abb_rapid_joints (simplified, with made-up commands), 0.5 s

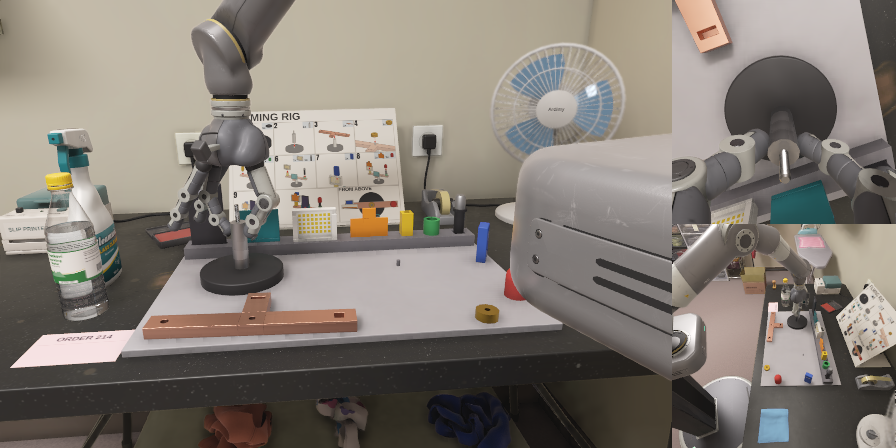R joints -5 53 21 79 -36 58 -30, 686 214 107, 3 3 -100, 70 71 4, 21, tips 0 -24 176, 30 105 172, 0 20 178, -30 97 175. Torso joints 752. Camera -33 357 330, 87 -39 -30, -42 -91 -2
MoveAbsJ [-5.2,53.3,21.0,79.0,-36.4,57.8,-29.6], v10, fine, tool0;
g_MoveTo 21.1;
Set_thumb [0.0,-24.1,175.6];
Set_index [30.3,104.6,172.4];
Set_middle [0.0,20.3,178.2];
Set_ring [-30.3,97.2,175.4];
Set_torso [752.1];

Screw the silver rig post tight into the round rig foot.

MoveAbsJ [-7.0,52.7,18.5,79.3,-34.1,57.0,-18.8], v20, fine, tool0;
g_MoveTo 34.4;
Set_thumb [0.0,-31.3,175.8];
Set_index [30.3,108.0,170.4];
Set_middle [0.0,28.1,178.5];
Set_ring [-30.3,106.7,170.2];
